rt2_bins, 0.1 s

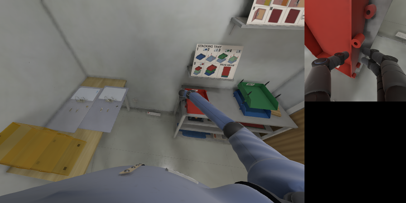R 985 -274 42, 49 -35 -80, -5 90 -42, 35, tips 0 -30 177, 15 29 178, -15 28 178. Base. Camera 134 5 976, 62 10 -78, 15 -99 0

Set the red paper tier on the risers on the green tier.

0 128 128 128 128 128 128 195 128 128 128 128 128 128 128 128 128 128 128 128
